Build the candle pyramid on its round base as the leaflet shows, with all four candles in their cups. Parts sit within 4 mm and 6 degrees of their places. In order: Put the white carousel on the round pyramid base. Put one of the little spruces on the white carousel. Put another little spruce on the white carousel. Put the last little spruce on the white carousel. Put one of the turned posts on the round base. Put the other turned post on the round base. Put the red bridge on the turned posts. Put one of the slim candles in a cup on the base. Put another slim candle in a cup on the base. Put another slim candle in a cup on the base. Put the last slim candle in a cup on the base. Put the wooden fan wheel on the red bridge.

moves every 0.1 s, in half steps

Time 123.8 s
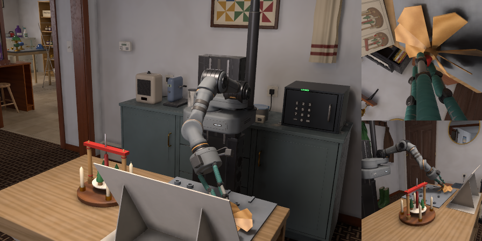C516 R541647523537568437466573559023e537561609

R483428510500502500500
R468418517500506500500
R450416525500510500500
R436422533500514500500
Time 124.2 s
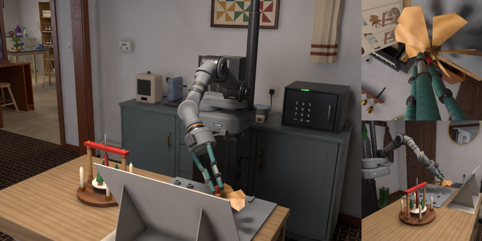C516 R535632526533568435469573560023e536548615

R429428537502518499500
R427434538502520499500
R423438539502520499500
R421440540500520500500
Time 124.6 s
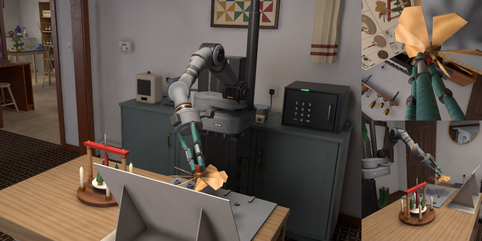C516 R517616535522568430479573565023e534537625

R419440541499520498500
R419442541502520499500
R419442541502520499500
R419444541500522500500
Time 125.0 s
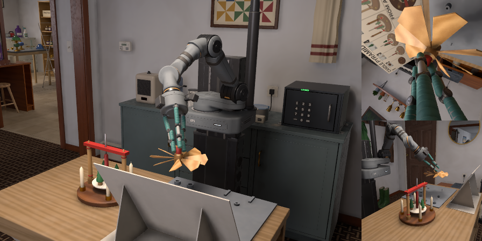C516 R500604544512568428490573567023e531529633

R418446542500522500500
R417448544500520500500
R414454544500520500500
R410460544500520500500e479494519
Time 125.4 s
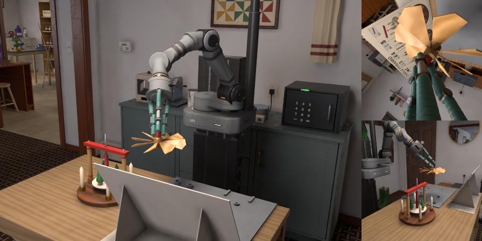C516 R485594553502568427499573568023e529523639

R409468542500520500500e477498516
R407472543500520500500e473500514
R405480544500522500500
R404484545500522500500
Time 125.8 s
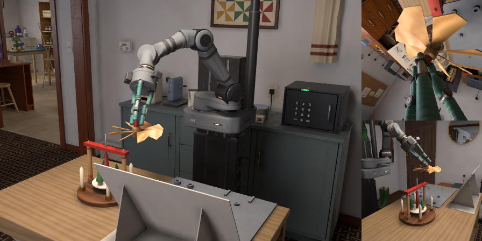C516 R462588564489569428511573568023e523523642

R403490544500520500500
R404494545500518500500
R405498544500516500500
R412500540498512501500
